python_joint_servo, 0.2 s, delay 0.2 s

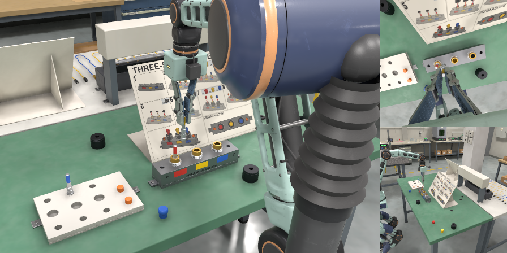R joints 2 19 -8 83 3 77 -9, 527 -62 192, 1 1 -100, -1 -100 -1, 9. Torso joints 259. Base. Camera -265 410 695, 73 -46 -50, -52 -85 2
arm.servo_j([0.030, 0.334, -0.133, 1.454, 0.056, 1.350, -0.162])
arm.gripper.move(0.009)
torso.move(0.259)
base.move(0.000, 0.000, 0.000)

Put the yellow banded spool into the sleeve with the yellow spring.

arm.servo_j([0.091, 0.349, -0.155, 1.525, 0.057, 1.261, -0.248])
arm.gripper.move(0.000)
